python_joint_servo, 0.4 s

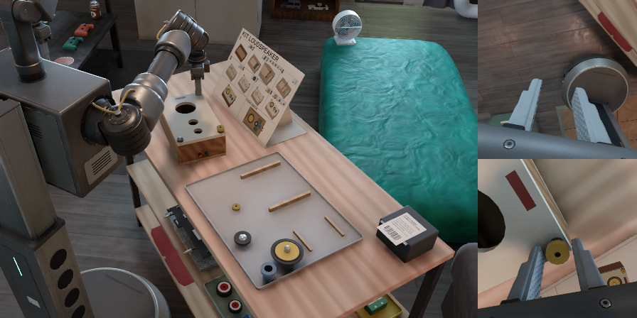R joints 106 -8 -139 51 -55 43 -148, 665 -81 919, 1 0 -100, 83 56 0, 33. L joints 144 56 -131 125 -80 26 -30, 402 400 1052, 0 0 -100, -3 -100 0, 36. Torso joints 694. Base. Camera -653 -958 1892, 68 36 -64, 48 -88 1
right.servo_j([1.851, -0.138, -2.429, 0.898, -0.963, 0.746, -2.580])
right.gripper.move(0.033)
left.servo_j([2.513, 0.979, -2.282, 2.190, -1.393, 0.456, -0.530])
left.gripper.move(0.036)
torso.move(0.694)
base.move(0.000, 0.000, 0.000)

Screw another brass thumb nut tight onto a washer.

right.servo_j([1.849, -0.141, -2.431, 0.892, -0.963, 0.749, -2.579])
right.gripper.move(0.017)
